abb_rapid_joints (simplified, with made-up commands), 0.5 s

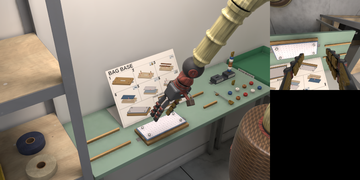R joints -13 -13 53 112 -11 3 47, 495 106 184, 41 8 -91, 35 91 24, 70. Torso joints 338. Base. Camera 42 965 975, 47 -68 -57, -84 -54 -4
MoveAbsJ [-13.1,-12.6,53.0,111.6,-10.8,3.2,47.2], v10, fine, tool0;
g_MoveTo 70.2;
Set_torso [338.1];
Set_base [0.0,0.0,0.0];

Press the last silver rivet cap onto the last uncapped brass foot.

MoveAbsJ [-13.4,-14.4,55.3,110.1,-12.9,4.2,49.7], v20, fine, tool0;
Set_base [0.0,-0.1,0.0];
